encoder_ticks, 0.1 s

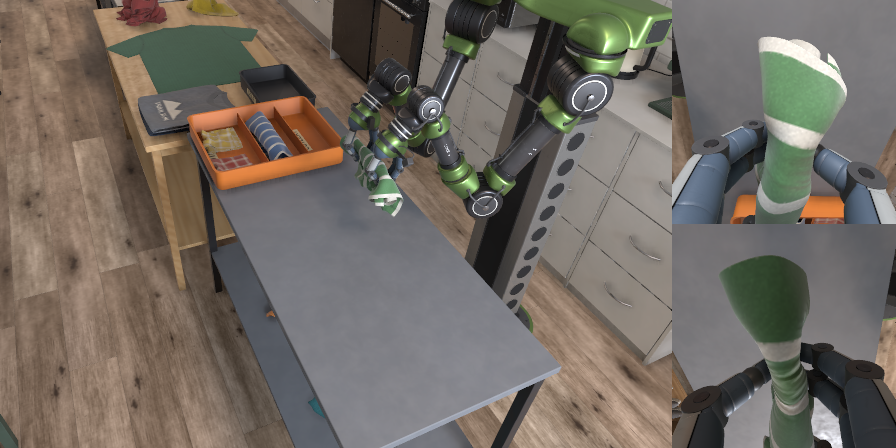R joints -24 21 129 -14 -107 -163, 512 -51 232, 6 9 -99, -100 2 -6, 5, tips 0 -12 143, 12 13 145, -12 8 144. L joints -21 20 130 -13 -108 -164, 510 70 233, 7 -9 -99, 100 3 6, 4, tips 0 11 143, 12 -6 144, -12 -14 145. Torso joints 608. Base. Camera 1152 1059 1083, -35 -67 -65, -91 42 5
1779,2288,3513,1891,831,198,5,0,-12,143,12,13,145,-12,8,144,1806,2280,3530,1906,825,185,4,0,11,143,12,-6,144,-12,-14,145,608,0,0,2048

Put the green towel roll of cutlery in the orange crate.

1779,2288,3514,1894,830,197,0,0,10,132,12,-5,138,-12,-4,139,1802,2279,3531,1900,827,186,0,0,-8,132,12,5,138,-12,5,138,608,0,-8,2048
